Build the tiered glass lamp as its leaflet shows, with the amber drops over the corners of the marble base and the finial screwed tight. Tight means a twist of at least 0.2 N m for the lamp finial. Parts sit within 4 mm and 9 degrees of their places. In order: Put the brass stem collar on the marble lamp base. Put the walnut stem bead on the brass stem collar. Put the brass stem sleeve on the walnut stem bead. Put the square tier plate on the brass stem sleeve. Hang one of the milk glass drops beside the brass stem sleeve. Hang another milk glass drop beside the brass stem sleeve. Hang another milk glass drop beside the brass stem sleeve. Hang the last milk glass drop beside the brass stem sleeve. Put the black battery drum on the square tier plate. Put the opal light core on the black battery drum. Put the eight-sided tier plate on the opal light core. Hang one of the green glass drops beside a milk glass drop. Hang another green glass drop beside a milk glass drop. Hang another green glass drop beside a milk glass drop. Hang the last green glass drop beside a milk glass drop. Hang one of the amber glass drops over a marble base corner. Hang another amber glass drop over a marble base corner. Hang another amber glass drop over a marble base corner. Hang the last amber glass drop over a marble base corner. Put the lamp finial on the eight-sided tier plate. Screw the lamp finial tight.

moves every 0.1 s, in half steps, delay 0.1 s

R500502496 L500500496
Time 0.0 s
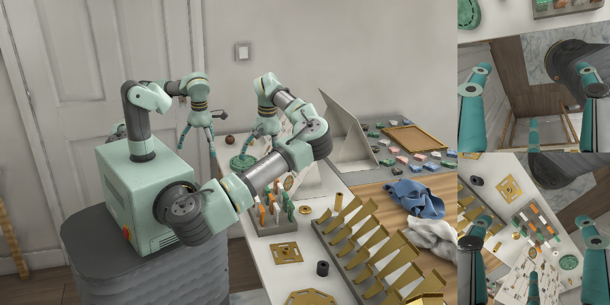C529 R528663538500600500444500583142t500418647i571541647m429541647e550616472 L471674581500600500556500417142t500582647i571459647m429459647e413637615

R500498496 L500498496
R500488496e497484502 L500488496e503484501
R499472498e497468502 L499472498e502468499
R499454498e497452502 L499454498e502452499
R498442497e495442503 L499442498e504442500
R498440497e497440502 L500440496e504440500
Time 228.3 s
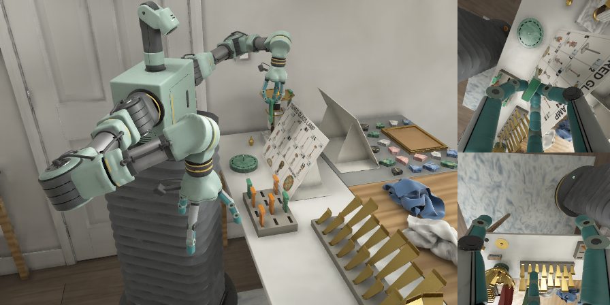C529 R482648431500600500529500596142t500418647i571541647m429541647e415610418 L541652645489599497531506595010t500513644i518491647m492499643e498611694

L468486631
L471486631m510498496
L473488630
Re504498500 L478490631e436500519
Re506498501 L484492633e445484513
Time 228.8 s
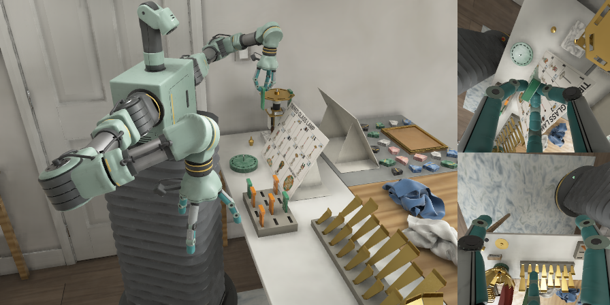C529 R482648431500600500529500596142t500418647i571541647m429541647e416610418 L536650670489599497531507595010t500512644i518491647m492499643e481616701

L495494635e459470507
Re503494501 L504496634e476466503
L518500630e501466497
L528504624e519468493
L535506605i484509491m510498496e536476489
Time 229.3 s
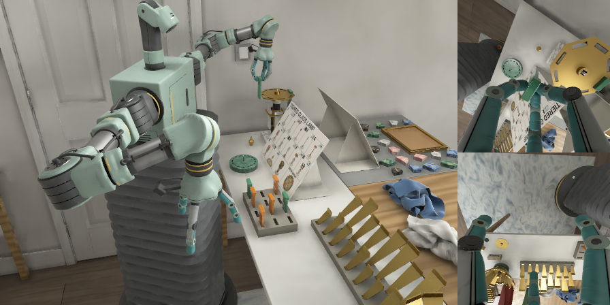C529 R482648431500600500529500596142t500418647i571541647m429541647e416610418 L536648699488599496531507595010t500512644i518491647m493499643e476609702

L532506581e540484489
L522504547
hold
hold
Lm510497496
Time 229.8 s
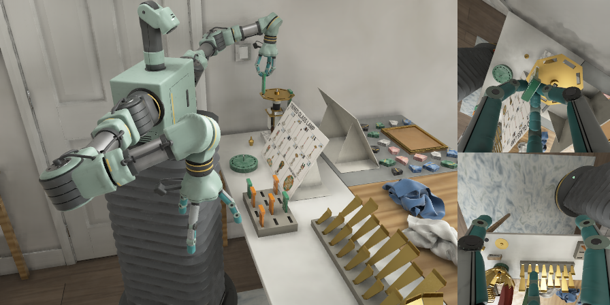C529 R482648431500600500529500596142t500418647i571541647m429541647e416610418 L542649713489599497531506595010t500512644i518491647m493499643e481607701

hold
L496502498
hold
L495504496
L494504494
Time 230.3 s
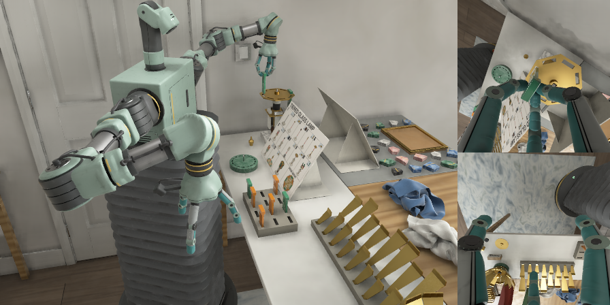C529 R482648431500600500529500596142t500418647i571541647m429541647e416610418 L542649713489599497531506595010t500512644i518491647m493499643e481607701

hold
Li483509491
hold
hold
L495502496
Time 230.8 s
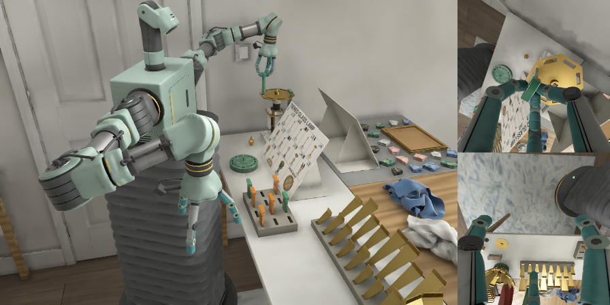C529 R482648431500600500529500596142t500418647i571541647m429541647e416610418 L541649713489599497531506595010t500512644i518491647m493499644e481607701

L496500493505502497500
L495502489507504496500i483510491
L495504489
L495508492503502498500e491492501
L495510496501500497500
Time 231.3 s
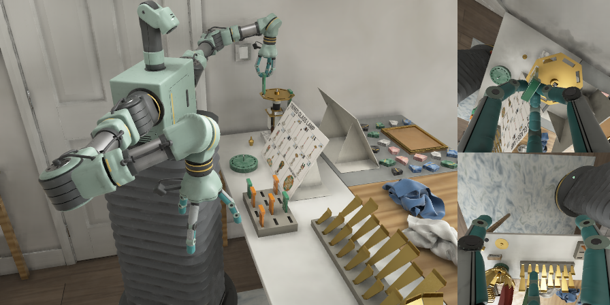C529 R482648431500600500529500596142t500418647i571541647m429541647e416610418 L541650711491600501533503594010t500512644i518491647m493499644e479607701

L496512498
L497514499m510497497
L496514498
L496514498
L496512498m510497496
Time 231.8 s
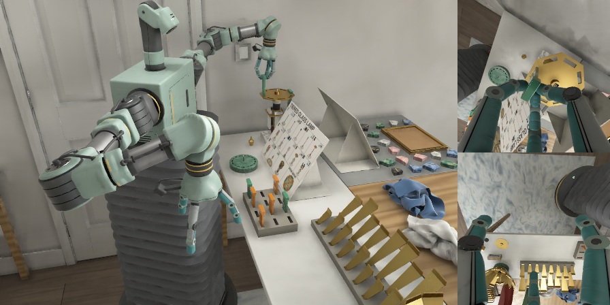C529 R482648431500600500529500596142t500418647i571541647m429541647e416610418 L541652711491600501533502594010t500512644i518491647m493499644e478606701

L496512498
L496512498
hold
hold
hold
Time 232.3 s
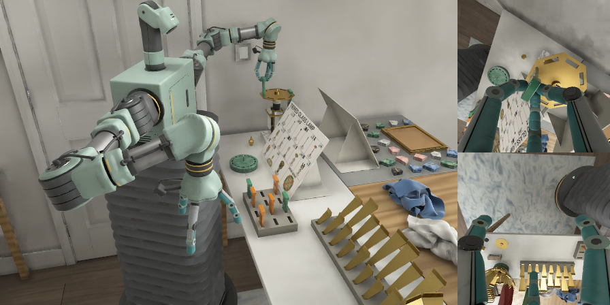C529 R482648431500600500529500596142t500418647i571541647m429541647e416610418 L541654711491600501533502594010t500512644i518491647m493499644e477607702

hold
hold
L496500500
L496498500
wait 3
L496518498
L496536498
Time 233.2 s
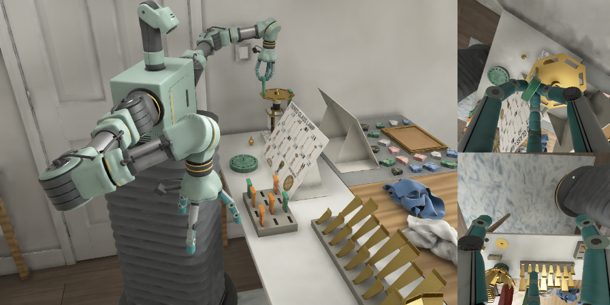C529 R482648431500600500529500596142t500418647i571541647m429541647e416610418 L541654711491600501533502594010t500512644i518491647m493499644e477607702

L496556498
L498566497
L498570497503500501500
L499570498t500497498i486507493m506500497
L497556499t500499499i495503498m503499499
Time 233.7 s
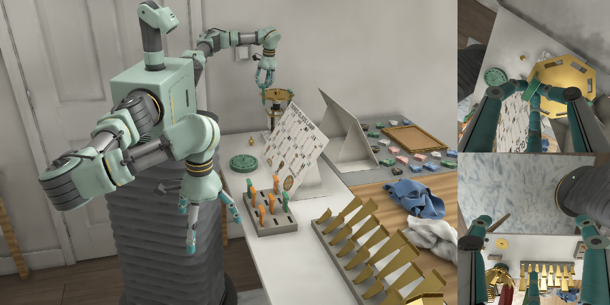C529 R482648431500600500529500596142t500418647i571541647m429541647e416610418 L541666711491600501533502594010t500512644i518491647m493499644e477608702

L497540499t500501500i501500500m499500500
L496516498t500502500i502499500m498498500
L496500498t500503500i502499499m497498500
Lt500505500i503498499m496497500
Lt500508502i504497500m490492502
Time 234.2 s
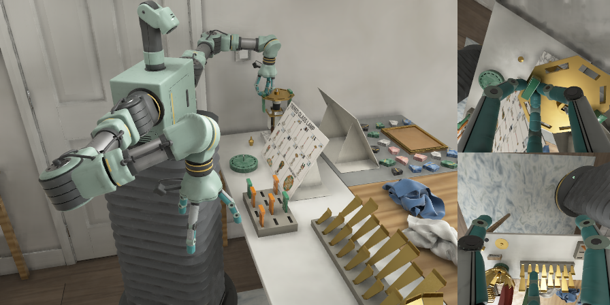C529 R482648431500600500529500596142t500418647i571541647m429541647e416610418 L541672711491600502533501594016t500515644i520490647m490498644e477609702

Li502498500m491492502
L497500499t500505502i499500500m493493502
Lm496496501
L499496498i498501500
L498480497
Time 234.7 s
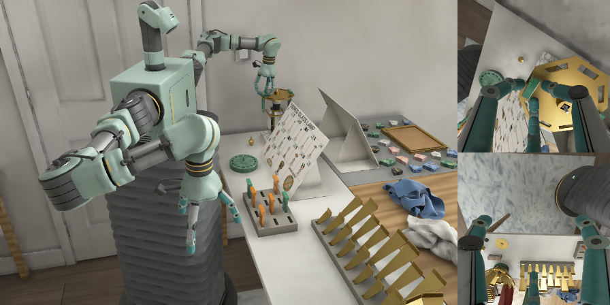C529 R482648431500600500529500596142t500418647i571541647m429541647e416610418 L541672711491600502533501594030t500523646i522488647m480489646e477609702

L499462494i499500500
L497450473
L498452447
L498460409499508498500
L498472383499516498500
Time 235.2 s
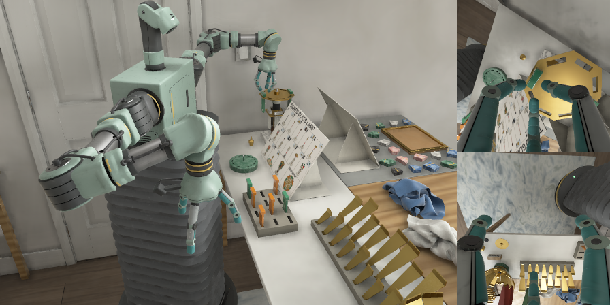C529 R482648431500600500529500596142t500418647i571541647m429541647e416610418 L541664706491600502533501594031t500523646i521488647m479489646e476607702

L498486369499524498500e513510499
L500500363499526498500e526516496
L500512363499528498500e533518493
L498524365499528498500e542520492
L499534366499528498500
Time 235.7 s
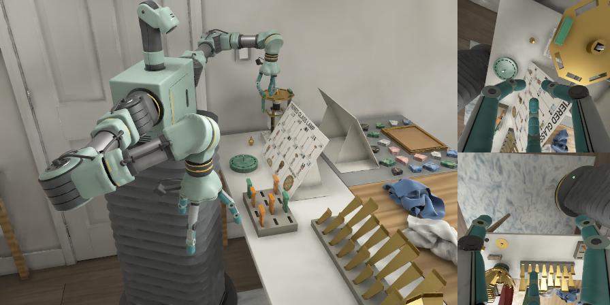C529 R482648431500600500529500596142t500418647i571541647m429541647e416610418 L542662679493600503549500587031t500523646i521488647m479489646e481610701

L500542368496528498500
L501548370496528498500
L499550371496528498500
L499552371499528498500
L500552372499528498500
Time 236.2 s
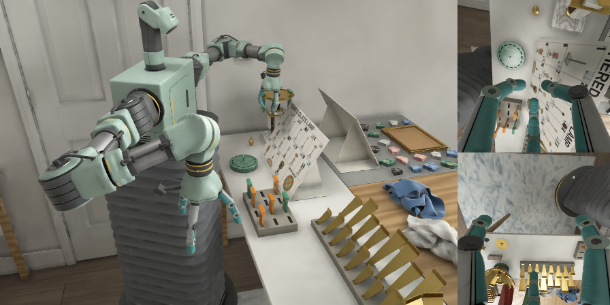C529 R482648431500600500529500596142t500418647i571541647m429541647e416610418 L543671651495600503566500575031t500523646i521488647m479489646e496616696

L502552371499530498500
L502548371496530498500
L502546371496528498500
L504542370496528498500
L504538368498528497500
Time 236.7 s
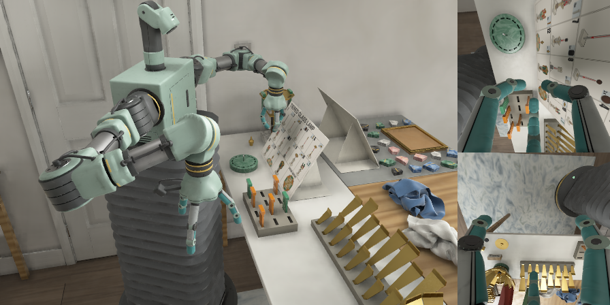C529 R482648431500600500529500596142t500418647i571541647m429541647e416610418 L544682621497600503582500558031t500523646i521488647m479489646e516628682

L504534368498528497500
L506530366498528497500e587532394
L504530368497528499500
L506530366497528499500
L504530368497528499500
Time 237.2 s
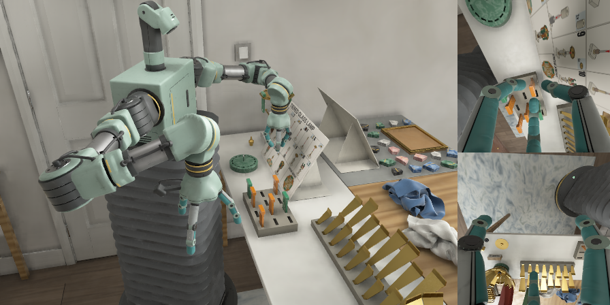C529 R482648431500600500529500596142t500418647i571541647m429541647e416610418 L545689595499600502591500541031t500523646i521488647m479489646e534636660

L504532368496528498500
L503534369496528498500
L502540371496522498500
L501542377499516498500
L501540396499508498500
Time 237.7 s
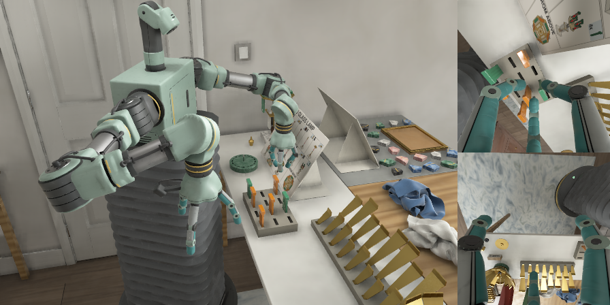C529 R482648431500600500529500596142t500418647i571541647m429541647e415610418 L546696566500600501597500523031t500523646i521488647m479489646e543642633

L499534418
L499522453
L499512479
hold
hold
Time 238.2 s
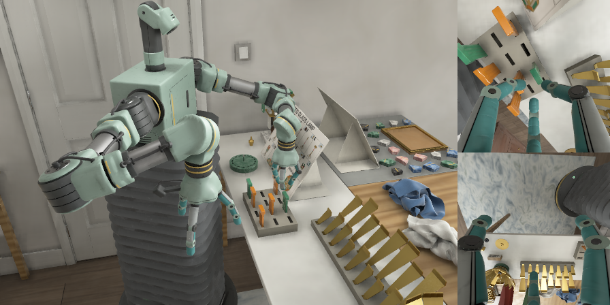C529 R482648431500600500529500596142t500418647i571541647m429541647e415610418 L547701552500600501598500521031t500523646i521488647m479489646e544645622

hold
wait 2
L499502503
L500502504
hold
hold
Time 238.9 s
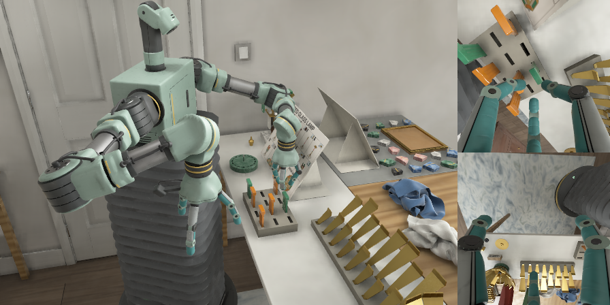C529 R482648431500600500529500596142t500418647i571541647m429541647e415610418 L547701553500600501598499521031t500523646i521488647m479489646e544645623

hold
L499518506498502501500
L497538507
L497560507e490522504
L498568504t500496500i496502499m503501500e492520498
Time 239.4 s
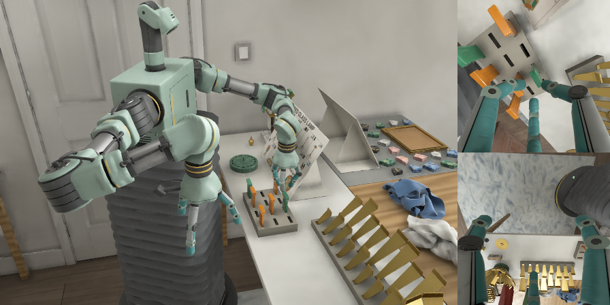C529 R482648431500600500529500596142t500418647i571541647m429541647e415610418 L547706553500600500598500520031t500523646i521488647m479489646e543648624

L499560503i495503499m504502500
L498546501t500495500i495503500
L498526501t500495500i496502500m504502500
Lt500501500i501500500m504502500
L499504503t500501500
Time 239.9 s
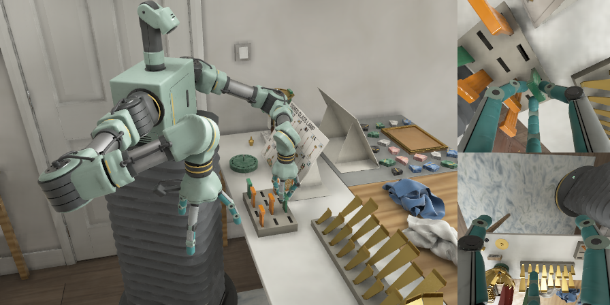C529 R482648431500600500529500596142t500418647i571541647m429541647e415610418 L547715553500600500598500520021t500519647i516490647m484490646e542651623

Lt500496499i497503499m502502499
Lt500491497i491505496m506504496
Lt500487495i486508494m511507494
Li487508493m511508493
Lt500488495i492509495m509508495
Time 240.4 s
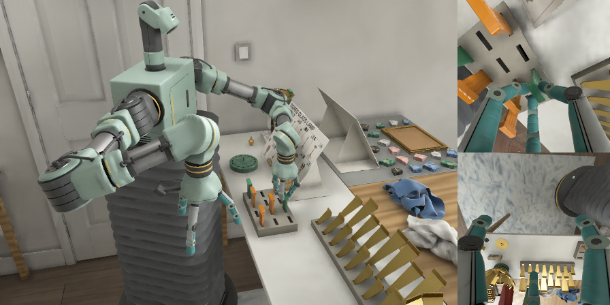C529 R482648431500600500529500596142t500418647i571541647m429541647e415610418 L547715553500600500598500520012t500518647i508491644m491492644e542651623

Lt500487494i496508496m505508496
L498496501t500488494i497508497m504508497
L498478501i497509497m503508497
L498452501
L499416503
L499390506
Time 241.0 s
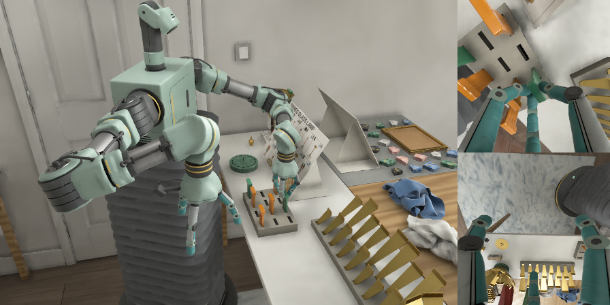C529 R482648431500600500529500596142t500418647i571541647m429541647e415610418 L547708553500600500598500520011t500518647i508492644m491492644e543647624

L502388515t500487494i498509497m502509497
L506402532500502500500t500488495i493507495m506506496
L514416564500512500500
L521422593500524500500
L523426616502536499500
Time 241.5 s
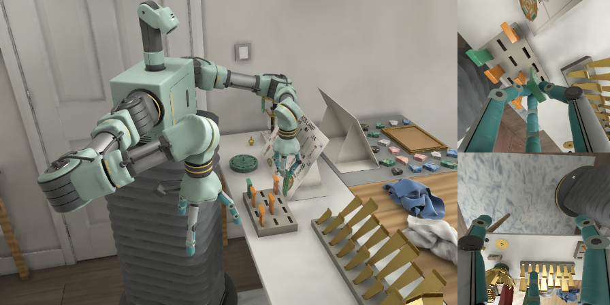C529 R482648431500600500529500596142t500418647i571541647m429541647e415610418 L549687562501600500599500514010t500518647i507492644m492492643e546632632

L521430624501542497500
L517434626501546497500
L516436627501546497500t500487494i495508496m504507496
L514440628501546497500
L512442629500546496500
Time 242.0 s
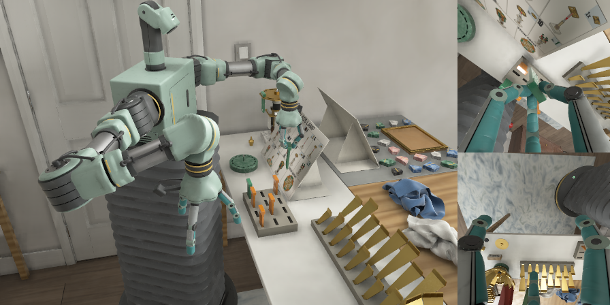C529 R482648431500600500529500596142t500418647i571541647m429541647e415610418 L553674586502600499599498485010t500518647i507492643m492492643e538619658

L510446633500548496500
L508448634499548498500
L507452635499548498500
L505454633499548498500
L505456633500548496500i496508496m504507497
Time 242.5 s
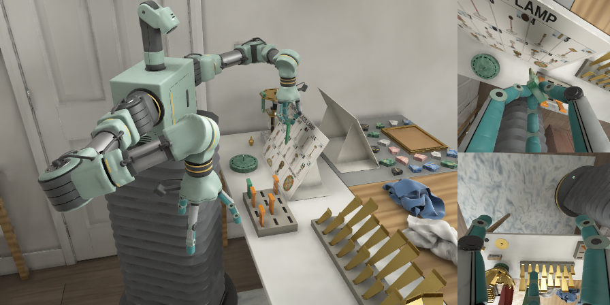C529 R482648431500600500529500596142t500418647i571541647m429541647e415610418 L556661617504600497586495449010t500518647i507492643m492492643e520611680

L505458636501548497500
L503462637499546498500
L503466637499546498500
L501470638498548497500
L501472638498548497500
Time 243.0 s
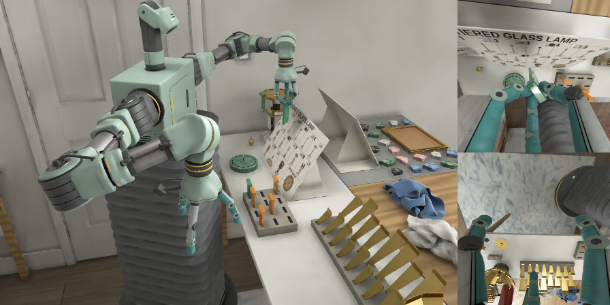C529 R482648431500600500529500596142t500418647i571541647m429541647e415610418 L557653643504600494567493426010t500518647i507492643m492492643e501610693

L501476641499548498500i497509497m503507497
L503480640499548498500
L503484640499548498500
L504488639499548498500
L504494639499540498500
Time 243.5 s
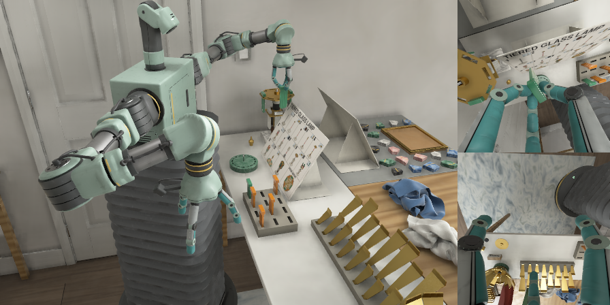C529 R482648431500600500529500596142t500418647i571541647m429541647e416610418 L558648673503599490537490408010t500518647i507492644m492492643e491612698

L504500634499532498500
L504506616
L503508592
L502506556
hold
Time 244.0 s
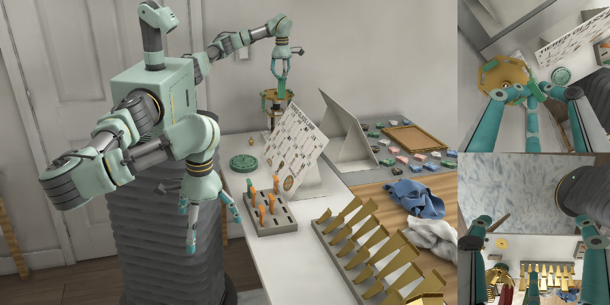C529 R482648432500600500528500596142t500418647i571541647m429541647e416610418 L559649699502599488520488403010t500518647i507492644m492492643e492612698

hold
hold
hold
hold
hold
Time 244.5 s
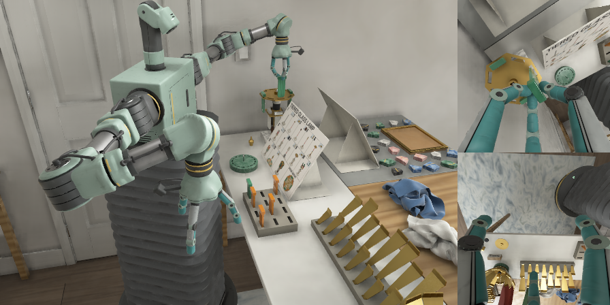C529 R482648431500600500529500596142t500418647i571541647m429541647e416610418 L560649701502599489520489403010t500518647i507492644m492492643e492612698

L496502498
L497502495
Li498509497m502508498
L497500495
hold
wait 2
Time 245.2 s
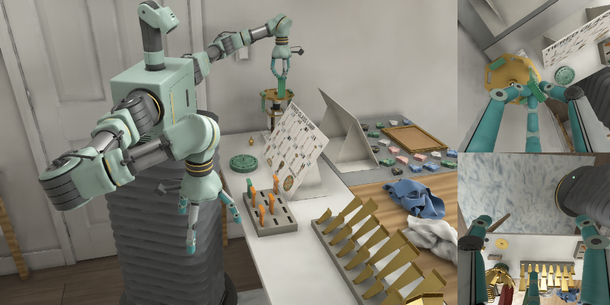C529 R482648431500600500529500596142t500418647i571541647m429541647e416610418 L559649700502599489520489403010t500518647i508493644m492493644e491612698

L498502497503502501500
L497502495
L499506494504502502500
L497510495
L498512497
L496514498t500486493
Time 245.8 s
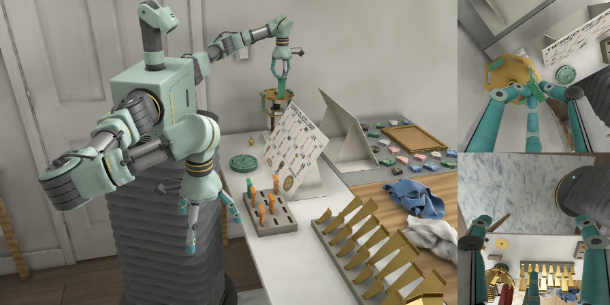C529 R482648431500600500529500596142t500418647i571541647m429541647e416610418 L560650700501600491519491402010t500518647i508493644m492493644e492612698

L497514499
L497514499
L497514499
L496514498
L496512498
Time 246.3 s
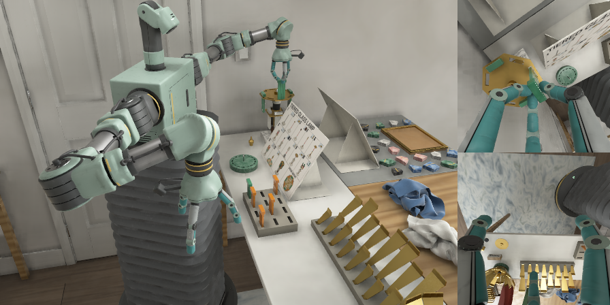C529 R482648431500600500529500596142t500418647i571541647m429541647e416610418 L560653700501600491520491402010t500518647i508493644m492493644e491613698

hold
Li499509498
hold
hold
L499516498t500487494i494506495m505506496
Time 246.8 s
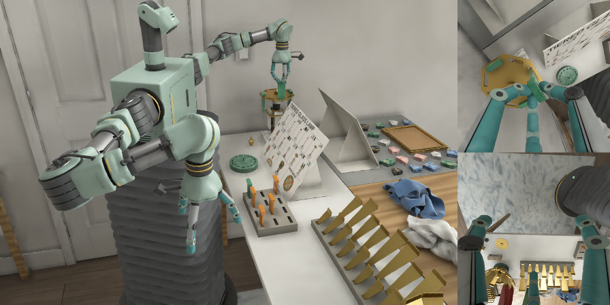C529 R482648431500600500529500596142t500418647i571541647m429541647e416610418 L559654700501600491519491402010t500518647i508493644m492493644e491613698

L499536498
L498556497499500498500
L496566498
L497570499
L497568499t500490496i496505498m503504498
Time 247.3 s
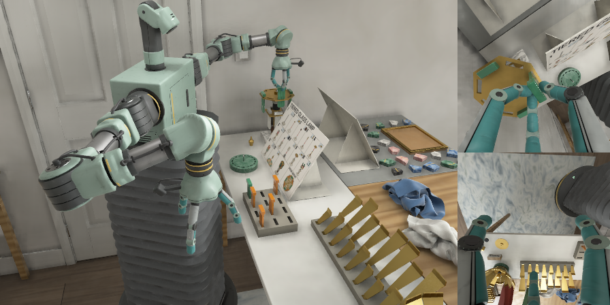C529 R482648431500600500529500596142t500418647i571541647m429541647e416610418 L560665700501600490519490402010t500518647i507492643m492493643e489614699

L497554499t500497499i499502499m501502499
L496538498t500501500i501500500m499500500
L496514498t500502500i502499500m498499500
L496500498t500503499i503498500m497499500
Lt500503499i504498500m496498500
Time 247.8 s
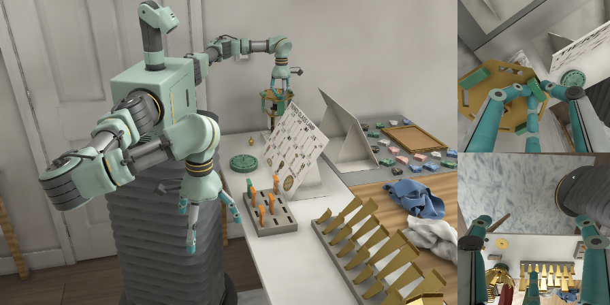C529 R482648431500600500529500596142t500418647i571541647m429541647e416610418 L560672700501600490519490402015t500521647i509491643m491491643e488615699

L499496498t500504500i508497502m492497502
Lt500502500i509498503m492497503
L499500498i508498503m493498503
Lm495499501
L497496499t500499500
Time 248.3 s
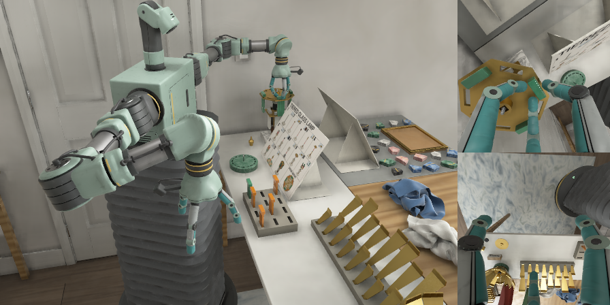C529 R482648431500600500529500596142t500418647i571541647m429541647e416610418 L560672700502600490519490402029t500524647i519488646m481488646e489615699

L496478498
L496458498i501500500
L494450487
L491456470
L482470438502504499500
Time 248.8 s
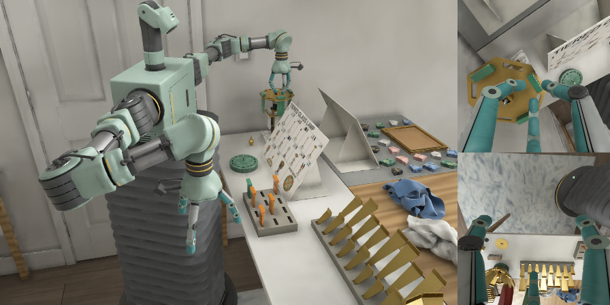C529 R482648431500600500529500596142t500418647i571541647m429541647e416610418 L559664697502600490519490402030t500523647i520488647m480488646e488614699

L474484405503508501500
L466502382503514501500
L462514371503516501500
L458522368503516501500
L458526368503516501500
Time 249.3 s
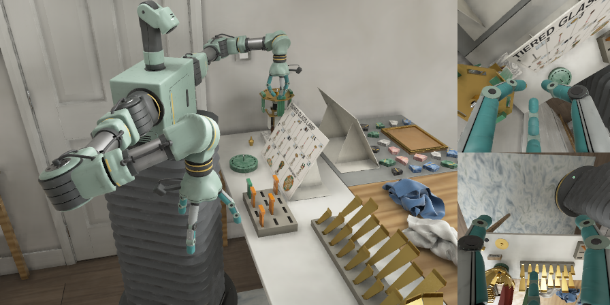C529 R482648431500600500529500596142t500418647i571541647m429541647e416610418 L553664675501600493511493401031t500523647i520488647m480488646e486614700

L456532369501516502500
L457534371500518500500
L455538372500518500500
L455538372502518499500
Re504498502 L454542373503516501500e564496474
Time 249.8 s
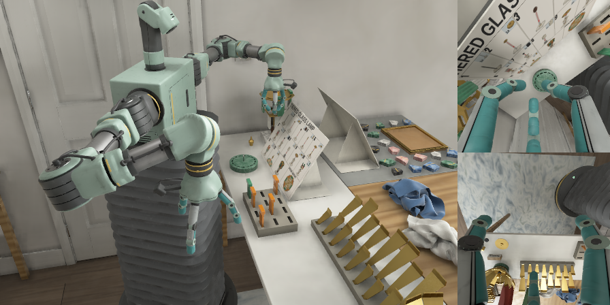C529 R482648431500600500529500596142t500418647i571541647m429541647e416610418 L544671648500600495498495400031t500523647i520488647m480488646e492614698

Re504498502 L452544374503516501500e573492466
L453546376502516499500e581494459
L453550379502518499500e592498447
L455556382502518499500e600506437
L453560383501516502500
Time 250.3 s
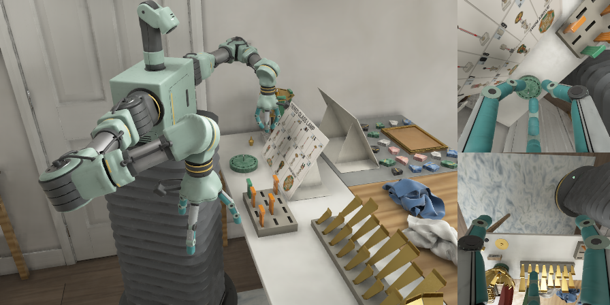C529 R482648431500600500529500596142t500418647i571541647m429541647e416610418 L534683619500600498484498401031t500523647i520488647m480488646e510614688

L454564385502516499500
L451564384502516499500
L447560385502518499500
L444554384502516499500
L440548384500514500500
